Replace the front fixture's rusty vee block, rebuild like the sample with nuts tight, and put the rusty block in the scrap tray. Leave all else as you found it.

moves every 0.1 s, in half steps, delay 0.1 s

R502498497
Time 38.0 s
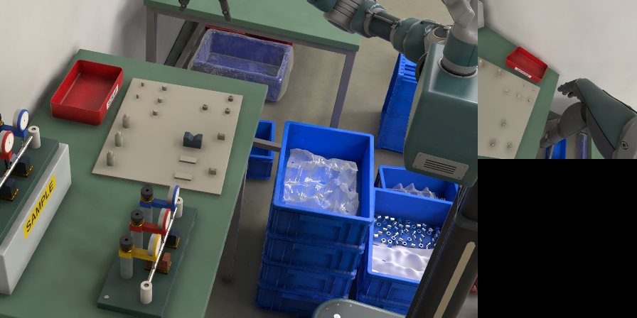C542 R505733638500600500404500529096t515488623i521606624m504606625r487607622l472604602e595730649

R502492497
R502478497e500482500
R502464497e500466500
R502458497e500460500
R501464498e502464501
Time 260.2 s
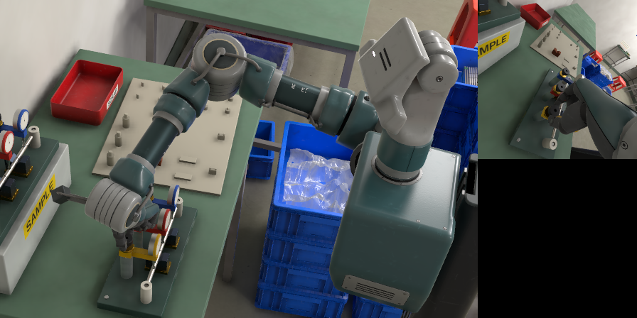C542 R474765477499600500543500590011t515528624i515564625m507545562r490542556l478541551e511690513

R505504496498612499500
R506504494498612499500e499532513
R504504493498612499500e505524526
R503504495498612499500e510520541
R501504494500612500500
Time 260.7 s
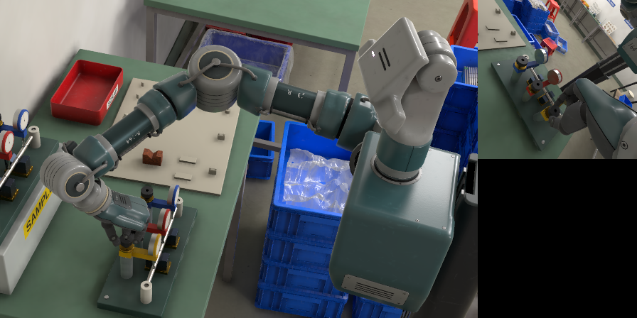C542 R474765477500600501600500509011t514528624i515563625m507545562r489543556l478541551e512697519

R501504494500612500500t502513497i502489497e528522573
R500504496497612501500
R498504496497612501500
R498504496499612502500
R499502497499612502500
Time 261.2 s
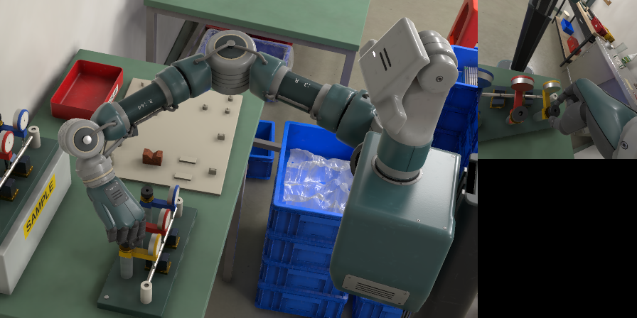C542 R474765476500600501559501419011t514528624i516563625m507545562r489543556l478541551e523698540

R498502499497612501500
R498502499497606501500e553450551
R498502499499596502500
R499502497499586502500
R499502497499556502500
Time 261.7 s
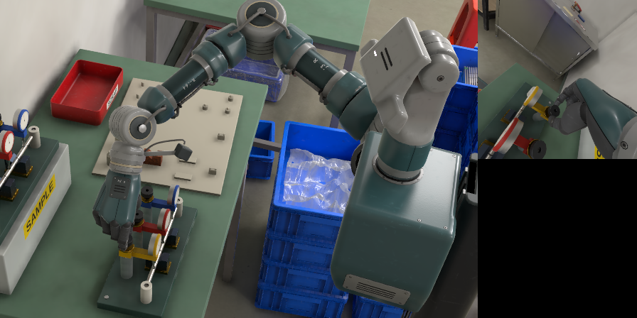C542 R474765477501600501468501405011t514528624i516563625m507545562r489543556l478541551e534682550

R499502497499522502500
hold
hold
R503502499500490500500t501508498i500494498
R504500498500476500500t500501500i500499500
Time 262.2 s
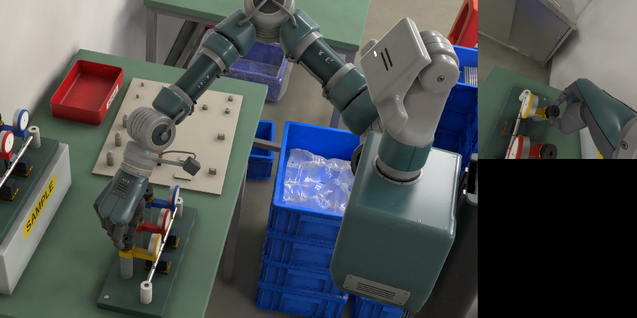C542 R473765477500600501453501412012t514527624i516563625m507545562r489543556l478541551e535679550

R504502498500446500500t500499500i500501500
R503502499502418501500t500498500i501501500
R503502499500402500500t499498500i500501500
R504500498501394498500t499497500i500501500
R505500496501392498500
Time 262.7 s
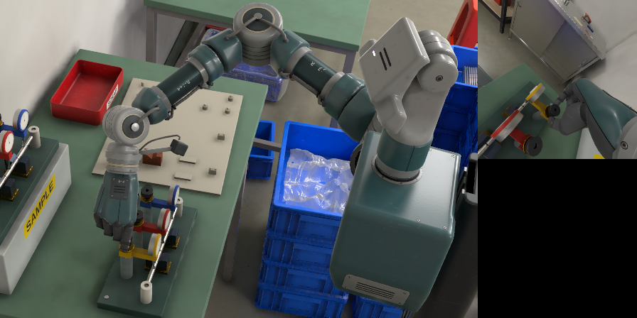C542 R474765477500600501517501401016t514525625i515567626m507545562r489543556l478541551e527696546

R505498496501392498500t500499500
R504498498501392498500i500501500m500500501r500500501l500500501
R501498498500392500500t501501500m500499506r500498503l500500503
R501500498503394499500i500502500m500499508r501497504l500499503
R503500499504394500500m499498508r500498506l501498505
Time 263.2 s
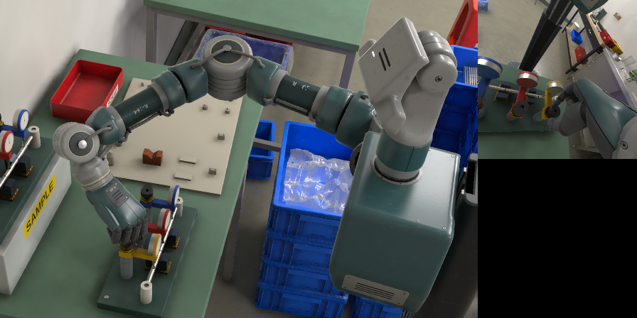C542 R474765477500600499592500462017t514524624i515568626m507544566r490541558l478541553e514700525

R503500499502392501500m499500502r500500504l501499503e477484434
R501498498502392501500m500500502r500499503l500500503
R501498498503392502500m500500502r500500502l500500502e489462453
R501498498502392501500m500500502r500500502e494452464
R500498500503392499500m500500502r500500502l501500501
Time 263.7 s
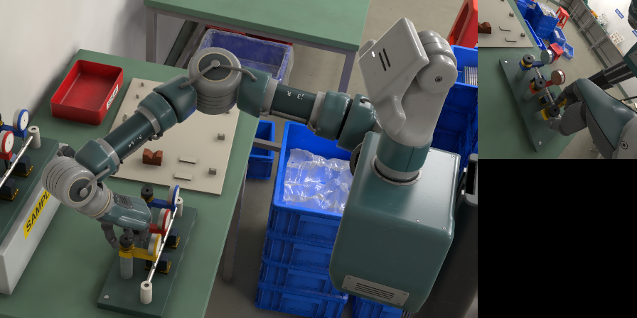C542 R474765477500600500582500558017t515524624i516569626m506543572r490540564l478540558e510692512

R500500500503394499500r500500502l501500501
R500500500500394500500
R501498498500394500500l500499501
R501498498500394500500m500501501
R501498498500394500500
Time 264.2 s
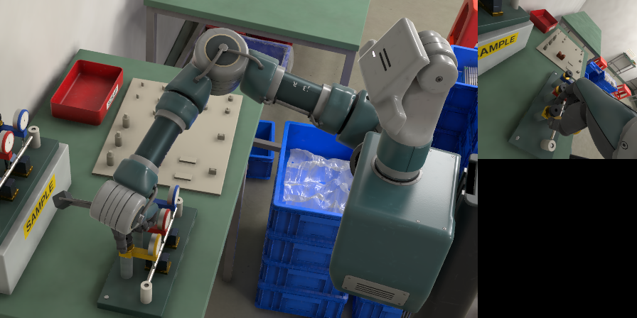C542 R474765477500600500495500600017t515524624i516569626m506543574r490540566l479539559e514682517

R501498498500394500500
R502500497500394500500
R502500497502394501500
R501498498500394500500
R501498498500394500500
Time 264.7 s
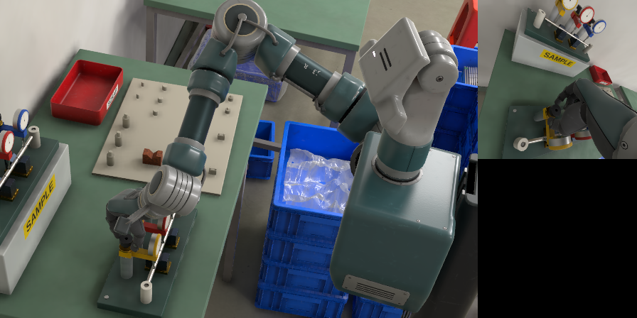C542 R474765477500600501413500549017t515524624i516569626m506544574r490540566l478539560e524677535

R501498498499396502500
R501498498499430502500
R499500497499472502500
R498500496
hold
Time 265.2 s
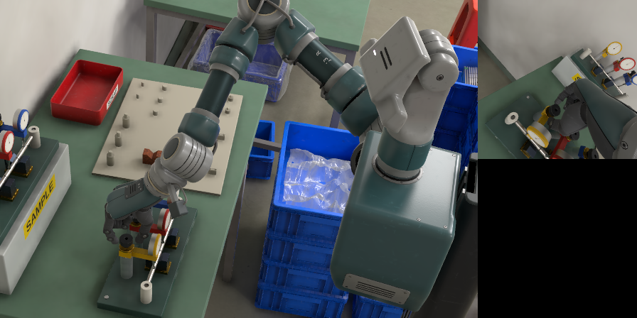C542 R474765477499600501401500489017t515524624i516569626m506544574r490540566l478539560e531677545

hold
hold
R501500498500502500500t500505500i499495500
R501500498501504498500
R501500498501506498500t500505500i500494500
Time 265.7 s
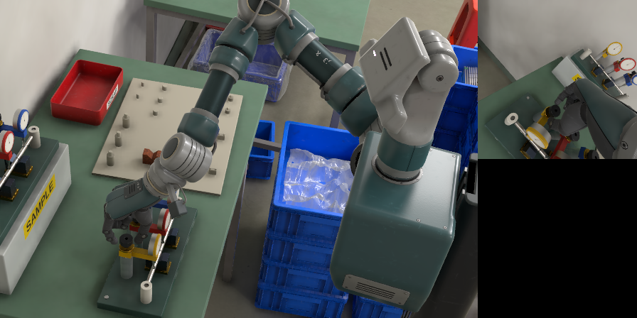C542 R474765477500600500400500490014t515527625i515567626m506544574r490540566l478539560e531677545

R501498498500508500500t500501499i500497499
R501498498500508500500t501506498i501493498m500500499r500500499l500500499
R502500497500512500500t501512497i502489497m500500497r500500497l501500497
R502500497500530500500t501514496i502487496e485498482
R501498498500566500500m500500497r500500497l501501497
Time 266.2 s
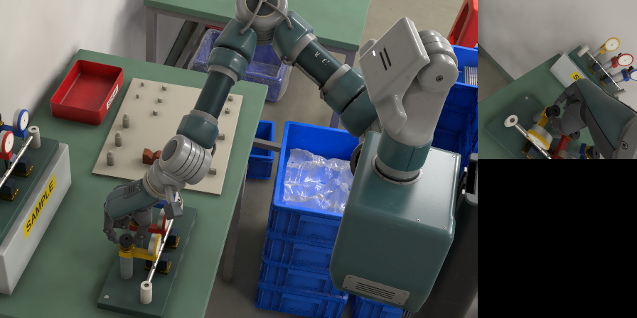C542 R474765477500600500400500500011t514528624i515565625m507544572r490540564l479539558e529677543

R501500498501594498500t502513497m500500497r500500497l501501497
R501500498501604498500m500500497r500500497e450506425
R501500498502606501500m500500497r500500497l500500498
R503500499502608501500
R503500499500608500500m500500497r500501497l500500498
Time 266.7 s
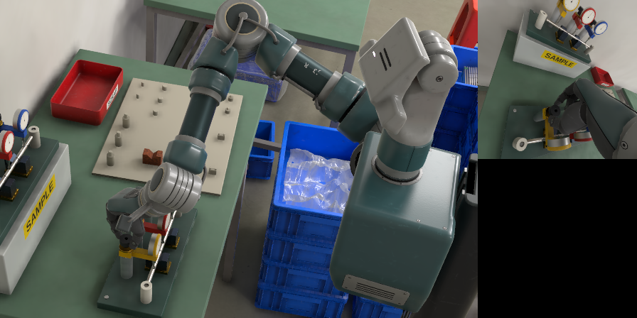C542 R474765477500600500437500578011t514528624i515564625m507544568r490540560l479540554e517680524

R503500499501606498500
R504500498501606498500m500500497l500501498
R504500498500606500500
R503500499500606500500m500501498r500501499l500501499
R503500499500606500500
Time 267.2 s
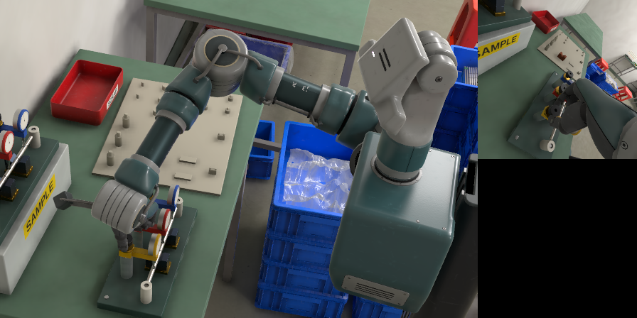C542 R474765477500600500532500595011t515529624i515564625m507544564r490541557l478541551e511690514

R503500499500606500500
R504500498500606500500m500500499r499501499l500501500e496530502
R504500498500606500500
R504500498500606500500
R503500499500606500500
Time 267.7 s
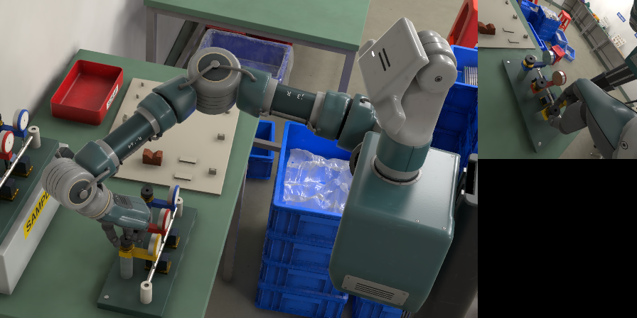C542 R474765477500600500597500524011t515528624i515564625m507545563r490542556l478542551e511698517

R503500499500606500500
R504500498500606500500e528500569
R503500499500606500500
R501500498501606503500
R502500497501608503500
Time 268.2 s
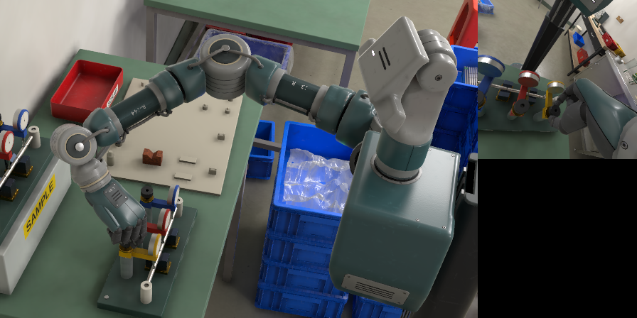C542 R474765477501600501573500432011t514528624i515564625m507545562r490542556l478542551e520698536

R501500498499608502500
R501500498499606502500
R501500498501602503500
R499500497501596503500
R500498496499588502500e525408497
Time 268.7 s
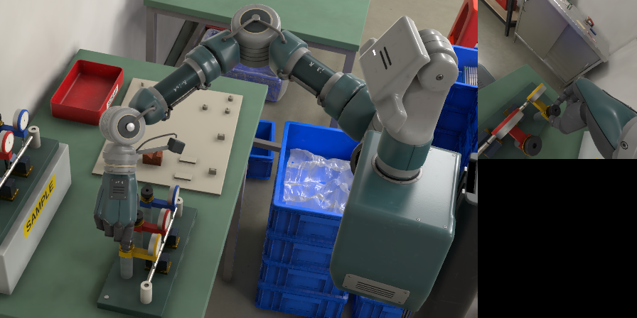C542 R474765477501600501483501401011t515529624i515564625m507545562r490542556l478542551e533687551

R502498497499556502500
R502498497499520502500
hold
hold
R501498498502490501500t502507498i501493498
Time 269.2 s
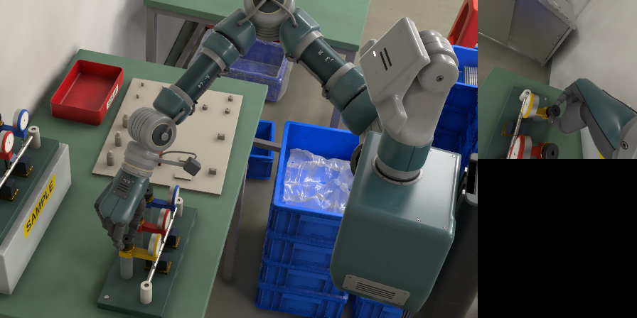C542 R474765477501600500451500413011t515529624i515564625m507545562r490542556l478542551e535677549

R502498497502476501500t500501500i500499500
R502500497500446500500t499499500i500501500
R501500498500418500500t499499500i500501500
R502502501500402500500t499498500i500502500
R504502498501396498500i500502500
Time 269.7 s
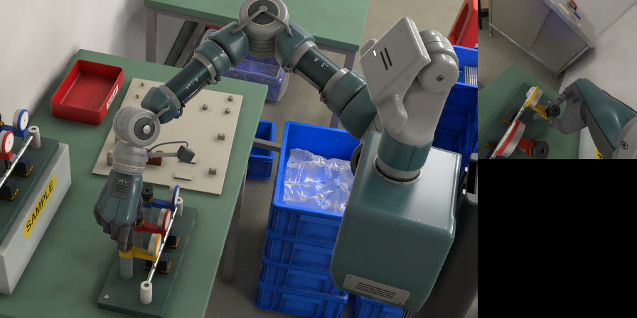C542 R474765477500600500497500400014t515527625i515567625m507545562r490542556l478542551e530694549

R505500496501392498500t500498500
R505498496500392500500
R504500498500392500500m500499505r500500503l501498502
R503500499503392499500m500499506r500499504l500499503
R501500498504392500500m500500506r500498507l501498505
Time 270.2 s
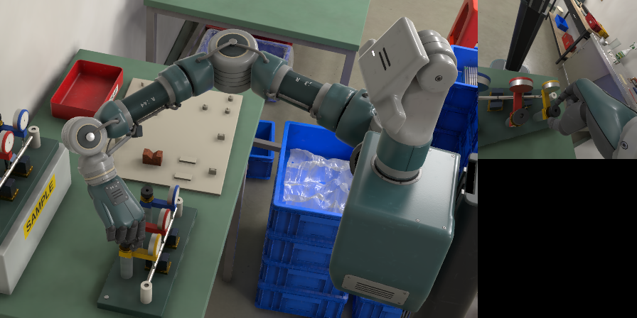C542 R474765477500600499582499443017t515525625i515568625m507544565r490542558l478541552e516700529

R501500498503392502500m499500504l500499503
R503498499502392501500m499501504r500500504e474482431
R503498499503392499500m500500502r500500502l500500502
R501498498503392502500m500500502r500500502e488472455
R500498500502392501500m500500502e496454467
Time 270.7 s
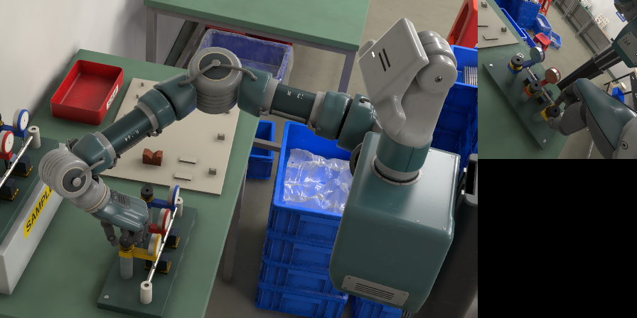C542 R474765477501600499592500539017t515525625i515569625m506544571r490540565l478539557e510696514

R500498500502394501500l501500502
R501500498502394501500m500500502
R501500498500394500500
R500498500500392500500
R501498498500392500500
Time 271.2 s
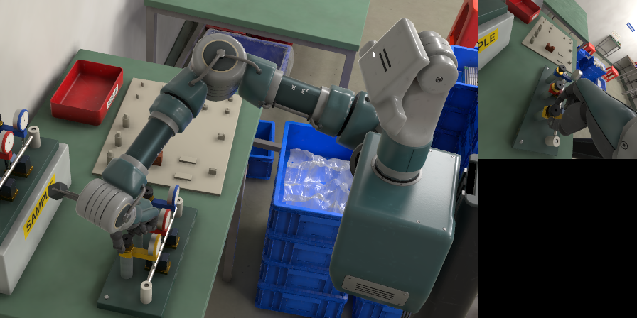C542 R474765477500600500516500599017t515525625i515569625m506544574r490540566l479539559e513684515

R503498499500394500500
R501498498500394500500
R501498498500394500500
R501500498500394500500
R502500497499394502500
